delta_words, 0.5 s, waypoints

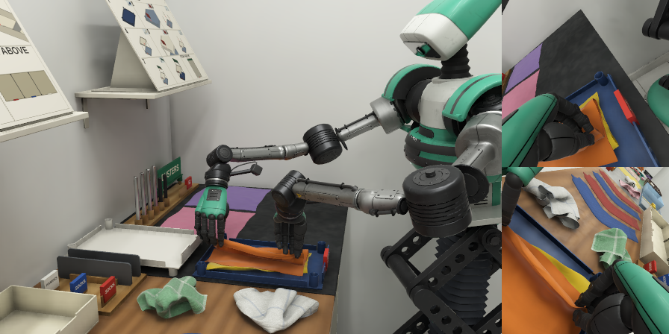R -83 501 1191, 0 100 1, -13 1 -99, 0, tips 17 36 124, 21 50 125, 4 45 125, -12 47 122, -27 49 109. L 108 502 1120, 1 100 0, -11 0 -99, 0, tips 17 -50 124, 21 -64 125, 4 -59 126, -13 -56 122, -27 -58 110. Base. Camera 556, 0 25 97, 100 0 0

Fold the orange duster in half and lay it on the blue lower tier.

R right 1 up 11 away 6t499510497i499489496m500497498r500500500l500500500 L right 1 up 10 away 6t500487495i499508498m501505498r500500500l500500500
